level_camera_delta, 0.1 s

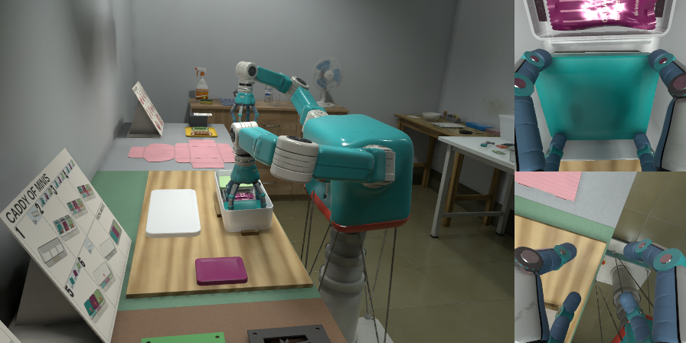R -38 331 1753, -1 100 0, 96 0 -28, 64, tips 0 -39 123, 38 0 123, 0 38 123, -39 0 123. L -11 464 1168, 5 100 4, 59 -6 80, 116, tips 0 64 123, 65 0 123, 0 -65 123, -64 0 123. Base. Camera 1323, 2 30 95, 100 -5 0

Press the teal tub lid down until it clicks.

R500500500500500500501t500500500i500500500m500501500r500500500 L503502499501501499499t500501500i499500500m500501500r500500500 B500500500
